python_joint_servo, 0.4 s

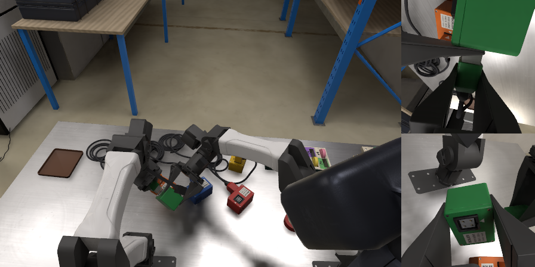R joints 55 52 52 57 26 72, 206 211 155, -66 63 -42, 35 75 57, 55. L joints 2 -36 124 69 98 57, 244 281 152, 40 12 -91, -78 57 -26, 26. Camera -239 135 817, 73 1 -68, 2 -100 2
right.servo_j([0.964, 0.910, 0.908, 1.002, 0.456, 1.249])
right.gripper.move(0.055)
left.servo_j([0.036, -0.626, 2.158, 1.199, 1.711, 0.991])
left.gripper.move(0.026)

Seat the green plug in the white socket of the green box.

right.gripper.move(0.045)
left.servo_j([0.052, -0.645, 2.178, 1.188, 1.707, 0.991])
left.gripper.move(0.016)
